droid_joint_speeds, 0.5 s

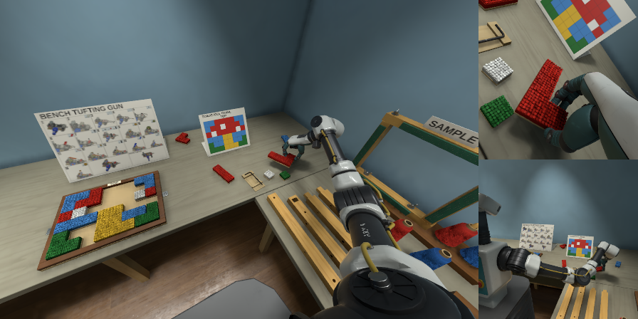R joints 40 51 67 70 -82 -46, 529 -549 78, 1 0 -100, 87 50 1, 34, tips 15 22 124, 24 71 125, 6 70 125, -10 41 57, -22 42 52. Torso joints 258. Base. Head -26 38. Camera 123 -43 600, 64 -34 -69, -43 -90 4

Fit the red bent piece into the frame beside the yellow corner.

[-0.01, 0.01, 0.01, 0.01, -0.01, 0.00, 0.80, 0.000, 0.000, 0.000, 0.000, 0.000, 0.000, 0.000, 0.000, 0.000, 0.001, 0.003, -0.001, 0.000, 0.000, 0.000, 0.000, 0.000, 0.000, 0.002, 0.00, 0.00]
